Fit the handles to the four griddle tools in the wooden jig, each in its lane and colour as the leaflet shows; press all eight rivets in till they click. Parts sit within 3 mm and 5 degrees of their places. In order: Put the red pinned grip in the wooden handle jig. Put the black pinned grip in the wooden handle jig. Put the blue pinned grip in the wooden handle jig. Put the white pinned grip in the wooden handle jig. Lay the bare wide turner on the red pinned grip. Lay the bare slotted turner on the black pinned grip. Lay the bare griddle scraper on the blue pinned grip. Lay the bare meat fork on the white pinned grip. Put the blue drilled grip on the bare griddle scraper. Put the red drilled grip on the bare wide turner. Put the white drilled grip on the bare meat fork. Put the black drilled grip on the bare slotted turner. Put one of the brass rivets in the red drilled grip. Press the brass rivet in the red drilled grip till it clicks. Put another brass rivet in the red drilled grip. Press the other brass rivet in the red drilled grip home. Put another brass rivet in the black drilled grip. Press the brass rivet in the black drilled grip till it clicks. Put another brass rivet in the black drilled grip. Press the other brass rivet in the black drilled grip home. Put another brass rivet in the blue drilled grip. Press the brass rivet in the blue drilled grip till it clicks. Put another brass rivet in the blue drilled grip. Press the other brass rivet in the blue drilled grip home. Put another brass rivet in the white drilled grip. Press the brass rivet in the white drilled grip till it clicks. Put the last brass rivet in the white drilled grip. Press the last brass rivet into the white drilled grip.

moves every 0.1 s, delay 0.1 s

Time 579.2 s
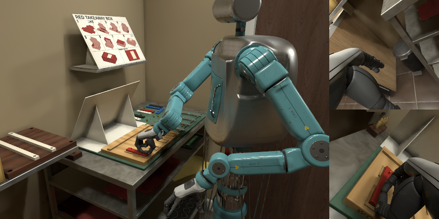C519 R477633487488599502415489552000t518538606i519553608m506545563e521578543 L517652420500600500600500500096t515512623i521394624m504394625e609583403

R500501500502500496500t502507496i501493497
R500501499504500495500
R499501499505500496500
R499501499505500497500t501505497i501495497
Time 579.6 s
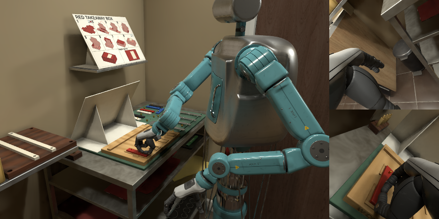C519 R477633487494600505415492552000t518538606i519553608m506545563e521578542 L517652420500600500600500500096t515512623i521394624m504394625e609583403

R499501499504500498500t500502499i500498499
Rt500499500i500501500
Rt500499500i500502500
Rt500498500i500503500
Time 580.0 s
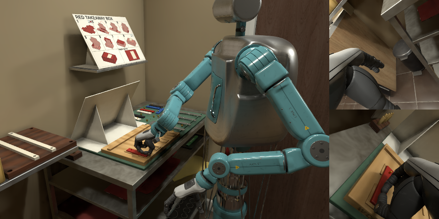C519 R477633487496600509415492551000t518537606i519553608m506545563e521576539 L517652420500600500600500500096t515512623i521394624m504394625e609583403

Rt500497500
Rt500494500i499508500m500500502
Rt500491502i498511500m500499506
Rt500491502i499509500m500498507
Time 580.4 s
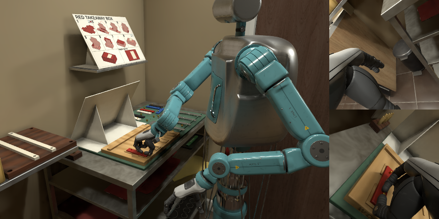C519 R477633487496600509415492551004t518533605i519559608m506544564e521576539 L517652420500600500600500500096t515512623i521394624m504394625e609583403

Rt500492501i500503500m500499507
Rt500494501i500499500m500500505
Rm500501504
Rt500498500
